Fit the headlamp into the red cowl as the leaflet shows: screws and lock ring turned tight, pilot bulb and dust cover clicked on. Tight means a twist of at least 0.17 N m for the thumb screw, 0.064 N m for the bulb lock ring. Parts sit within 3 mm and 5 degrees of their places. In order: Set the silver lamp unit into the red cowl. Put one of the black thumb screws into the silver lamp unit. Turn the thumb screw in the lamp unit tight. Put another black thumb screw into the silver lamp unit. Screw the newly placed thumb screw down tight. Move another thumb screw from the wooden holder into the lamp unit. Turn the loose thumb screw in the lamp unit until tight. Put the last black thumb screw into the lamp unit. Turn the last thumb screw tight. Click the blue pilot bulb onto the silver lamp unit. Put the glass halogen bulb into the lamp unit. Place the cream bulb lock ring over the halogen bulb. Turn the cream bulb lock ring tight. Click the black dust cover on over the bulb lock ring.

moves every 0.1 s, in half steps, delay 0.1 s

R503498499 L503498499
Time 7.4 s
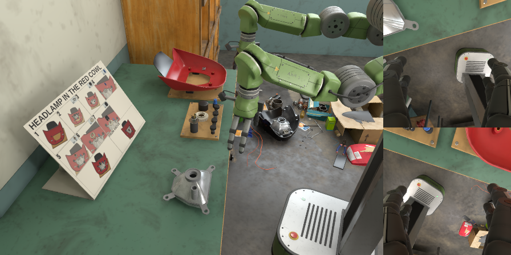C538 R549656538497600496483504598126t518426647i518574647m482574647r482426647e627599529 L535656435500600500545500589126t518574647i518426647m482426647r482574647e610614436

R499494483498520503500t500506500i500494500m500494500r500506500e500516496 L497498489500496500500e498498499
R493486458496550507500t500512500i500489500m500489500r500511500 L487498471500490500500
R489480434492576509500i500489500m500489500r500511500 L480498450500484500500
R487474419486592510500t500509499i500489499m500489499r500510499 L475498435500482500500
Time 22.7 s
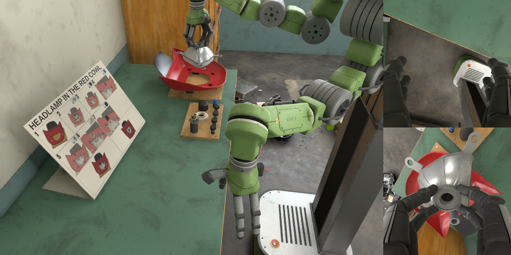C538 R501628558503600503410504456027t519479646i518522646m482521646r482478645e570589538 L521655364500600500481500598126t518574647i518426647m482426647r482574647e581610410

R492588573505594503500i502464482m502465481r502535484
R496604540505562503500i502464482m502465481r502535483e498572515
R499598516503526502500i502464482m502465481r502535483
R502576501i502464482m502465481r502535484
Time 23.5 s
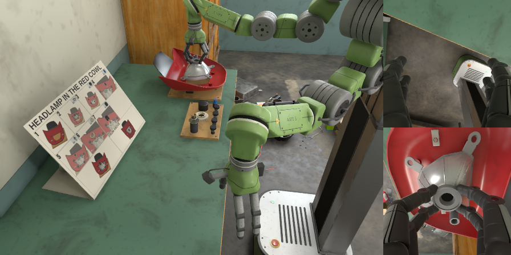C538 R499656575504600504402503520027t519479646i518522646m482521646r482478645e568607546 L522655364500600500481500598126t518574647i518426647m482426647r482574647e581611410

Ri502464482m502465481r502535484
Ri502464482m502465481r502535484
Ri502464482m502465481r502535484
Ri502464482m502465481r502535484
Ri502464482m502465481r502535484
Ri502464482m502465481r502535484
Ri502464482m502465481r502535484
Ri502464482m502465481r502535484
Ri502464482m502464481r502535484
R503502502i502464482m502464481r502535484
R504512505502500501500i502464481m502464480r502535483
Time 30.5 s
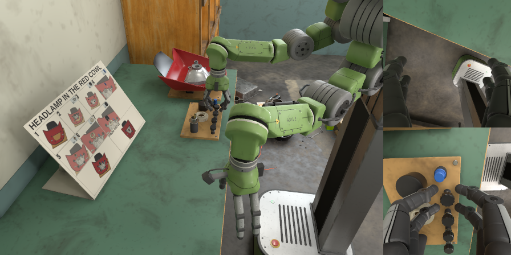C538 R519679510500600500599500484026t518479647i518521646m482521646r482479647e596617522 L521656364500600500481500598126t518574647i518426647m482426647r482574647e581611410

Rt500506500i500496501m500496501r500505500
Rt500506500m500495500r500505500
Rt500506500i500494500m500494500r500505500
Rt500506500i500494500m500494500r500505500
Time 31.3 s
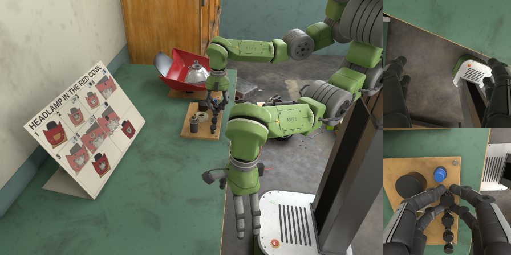C538 R519679510500600500599500484003t518492647i518511647m482510647r482489647e596617522 L521656364500600500481500598126t518574647i518426647m482426647r482574647e581611410

Ri500494499m500494499r500506499
Rt500505498i500492497m500492497r500507498
Rt500511495i500485493m500485493r500514494
Rt500515492i500479489m500479489r500519490
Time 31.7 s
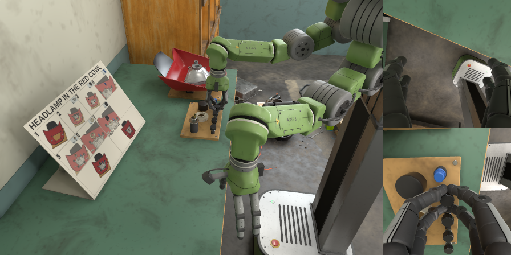C538 R519679510500600500599500484000t519495647i518507647m482506647r482493647e596617522 L521656364500600500481500598126t518574647i518426647m482426647r482574647e581611410

Rt500516491i500477487m500478487r500521488
Rt500514493i500479489m500480489r500519490
Rt500516491i500476486m500477487r500522487
Rr500523487
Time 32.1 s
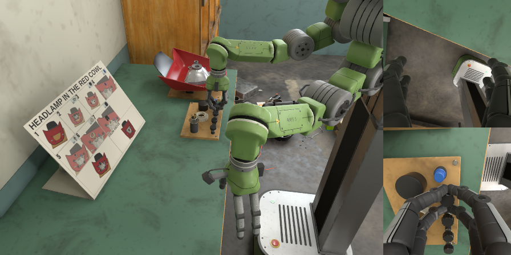C538 R519679510500600500599500484000t519496646i518506647m482505646r482495646e596617522 L521656364500600500481500598126t518574647i518426647m482426647r482574647e581611410

hold
Rt500517491i500475486m500476486
R503494502
R503468502499496502500
R500440504499484502500t500516491i500476486m500477487
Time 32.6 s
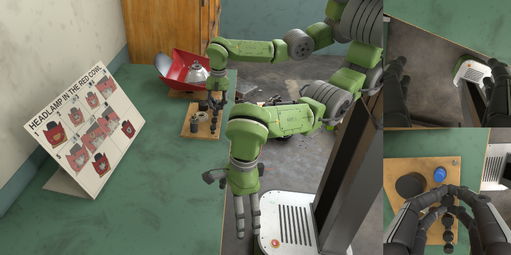C538 R519679510500600500599500484000t519496646i518506647m482505646r482495646e596617522 L521656364500600500481500598126t518574647i518426647m482426647r482574647e581611410

R488414519500450500500e482466503
R474406538501416498500i500475486e464464506
R450426565500396500500t499517491m500476486e445464513
R431458589500390500500
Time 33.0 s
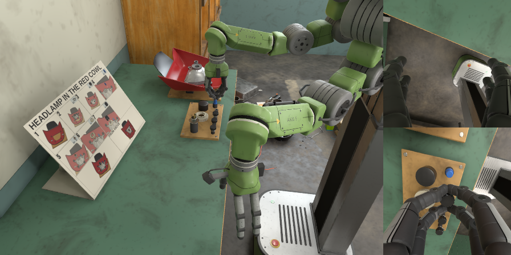C538 R517663514500600500599501516000t519496646i518506647m482505646r482495646e593611523 L522655364500600500481500598126t518574647i518426647m482426647r482574647e581610410

R422482602500388500500
R420492606502388501500t500516491i500476486m500477487
R421498604501388503500
R423500601501392503500i500475486e420472542 Le498498499
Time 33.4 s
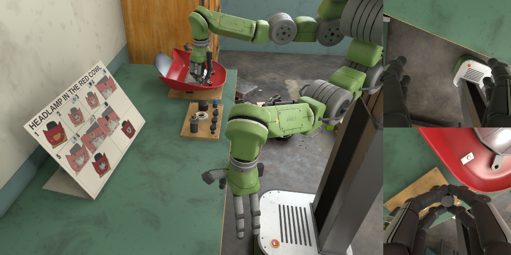C538 R501658533501600499558500581000t518496646i518506647m482505646r482495646e578603529 L521656364500600500481500598126t518574647i518426647m482426647r482574647e581610410

R431506591501402503500t500517491m500476486
R442514577501414503500
R460524553501440503500
R478534531501464503500t500516491i500476486m500477487
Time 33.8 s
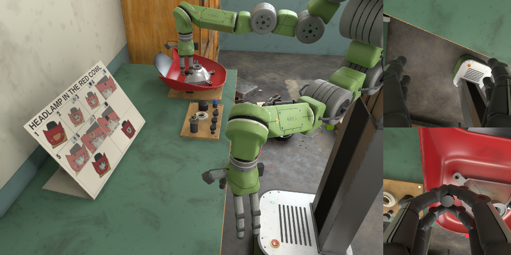C538 R487659552501600499492501600000t519496646i518506647m482505646r482495646e562596538 L521655364500600500481500598126t518574647i518426647m482426647r482574647e581610410

R493526512501484503500
Ri500475486
Rt500517491m500476486
R503500499501500503500
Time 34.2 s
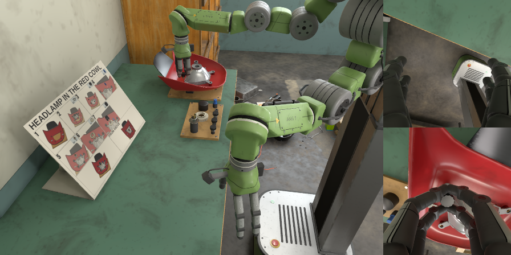C538 R484664556501600499476501597000t519496646i518506647m482505646r482495646e559596540 L521655364500600500481500598126t518574647i518426647m482426647r482574647e581610410

hold
Rt500516491i500476486m500477487
hold
Ri500475486
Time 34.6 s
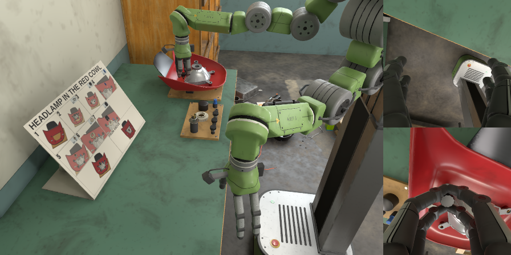C538 R483664556500600500476500597000t519496646i518506647m482505646r482495646e559596540 L521656364500600500481500598126t518574647i518426647m482426647r482574647e581610410

R504498500t499517491m500476486
hold
R504500500
Rt500516491i500476486m500477487
hold
